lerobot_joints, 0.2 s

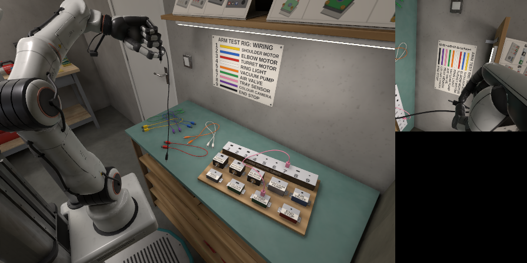R joints -64 -18 97 -94 101 -26, 432 196 521, 48 -71 -52, 82 57 -1, 0, tips 25 53 155, 26 78 158, 9 65 88, -15 62 79, -32 60 72. Torso joints 504. Base. Camera 156 -547 731, 38 70 -60, 85 -52 -7
{"j1.pos": -63.5, "j2.pos": -17.6, "j3.pos": 96.8, "j4.pos": -94.3, "j5.pos": 100.9, "j6.pos": -26.4, "grip.pos": 0, "thumb_x.pos": 25.0, "thumb_y.pos": 53.0, "thumb_z.pos": 155.2, "index_x.pos": 25.9, "index_y.pos": 78.0, "index_z.pos": 157.6, "middle_x.pos": 9.5, "middle_y.pos": 64.6, "middle_z.pos": 87.9, "ring_x.pos": -14.9, "ring_y.pos": 62.0, "ring_z.pos": 78.7, "little_x.pos": -31.8, "little_y.pos": 60.1, "little_z.pos": 71.5, "t1.pos": 504.2, "forward.pos": 0.0, "left.pos": 0.0, "turn_left.pos": 0.0}

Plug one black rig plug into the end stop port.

{"j1.pos": -63.5, "j2.pos": -17.6, "j3.pos": 96.8, "j4.pos": -94.3, "j5.pos": 100.9, "j6.pos": -26.5, "grip.pos": 0, "thumb_x.pos": 26.8, "thumb_y.pos": 64.1, "thumb_z.pos": 149.2, "index_x.pos": 27.8, "index_y.pos": 68.1, "index_z.pos": 152.6, "middle_x.pos": 9.5, "middle_y.pos": 64.9, "middle_z.pos": 88.0, "ring_x.pos": -14.3, "ring_y.pos": 61.8, "ring_z.pos": 78.2, "little_x.pos": -31.0, "little_y.pos": 60.1, "little_z.pos": 71.9, "t1.pos": 504.2, "forward.pos": 0.1, "left.pos": -0.1, "turn_left.pos": 0.0}
